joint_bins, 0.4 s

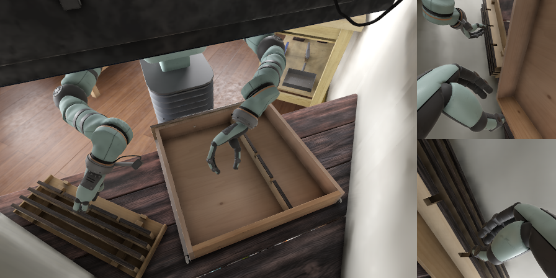R joints 67 48 -39 75 61 -125 98, 649 -383 905, -15 -37 -92, 77 -62 13, 14, tips 13 26 104, 18 52 105, 3 52 105. L joints 87 28 -51 56 104 -55 -57, 711 -24 971, 61 -14 -78, 9 99 -11, 37, tips 12 -15 104, 18 -64 106, 4 -64 105. Torso joints 189. Base. Camera 997 -155 1452, -62 19 -76, 33 94 -3

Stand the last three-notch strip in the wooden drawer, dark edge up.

127 127 126 126 125 132 127 43 128 128 128 128 128 128 128 128 128 128 128 128 128 128 128 128 116 128 128 128 128 128 128 128 128 128 128 128 128 128
